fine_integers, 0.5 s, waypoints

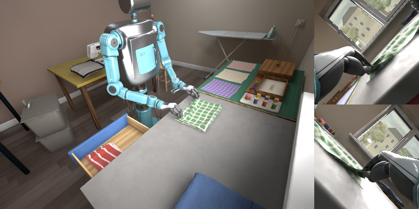R 524 -158 809, 72 0 -69, 69 14 71, 0, tips 15 50 120, 21 59 125, 5 53 124. L 515 102 809, 72 0 -70, -69 14 -71, 0, tips 17 -47 123, 22 -60 126, 5 -56 123. Base. Camera 918 -820 1461, -54 61 -58, 78 62 -7
52385,-15809,80871,16057,18507,6884,0,1535,4962,12034,2102,5889,12481,477,5257,12423,51486,10185,80866,-16102,18472,-6778,0,1723,-4718,12317,2207,-5986,12634,467,-5582,12345,0,0,0

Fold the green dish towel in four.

52920,-15667,81394,16053,18512,6880,2437,1490,2699,12433,2100,6396,12525,388,6497,12504,51971,10061,81384,-16105,18486,-6754,2013,1456,-2878,12447,2030,-6238,12496,378,-6316,12536,20,2,0
